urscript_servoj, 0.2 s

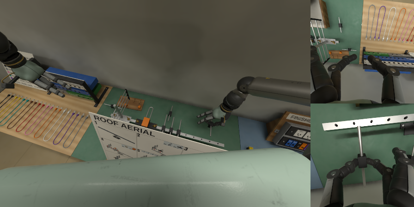R joints 82 69 -115 105 -62 1 55, 369 -377 159, -17 14 -98, 37 93 7, 15, tips 0 -17 143, 23 79 145, 0 16 145, -23 87 142. L joints 129 63 -131 93 -83 16 5, 505 477 413, 0 0 -100, 33 94 0, 26, tips 0 23 144, 23 -102 129, 0 -21 147, -23 -102 129. Torso joints 935. Base. Camera 124 -5 846, 52 -4 -85, -7 -100 0
servoj([1.4240, 1.2080, -2.0138, 1.8384, -1.0772, 0.0104, 0.9659]) # right
rq_move(225) # right
set_thumb([0.000, -0.017, 0.143]) # right
set_index([0.023, 0.079, 0.145]) # right
set_middle([0.000, 0.016, 0.145]) # right
set_ring([-0.023, 0.087, 0.142]) # right
servoj([2.2443, 1.1029, -2.2899, 1.6173, -1.4565, 0.2748, 0.0847]) # left
rq_move(203) # left
set_thumb([0.000, 0.023, 0.144]) # left
set_index([0.023, -0.102, 0.129]) # left
set_middle([0.000, -0.021, 0.147]) # left
set_ring([-0.023, -0.102, 0.129]) # left
set_torso([0.935])
set_base([0.000, 0.000, 0.0000])

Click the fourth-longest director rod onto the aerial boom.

servoj([1.4021, 1.1462, -1.9756, 1.9327, -1.0874, -0.0349, 1.1107]) # right
rq_move(255) # right
set_thumb([0.000, 0.015, 0.125]) # right
set_middle([0.000, -0.031, 0.112]) # right
set_thumb([0.000, 0.022, 0.145]) # left
set_index([0.023, -0.102, 0.130]) # left
set_base([0.000, 0.000, 0.0002])
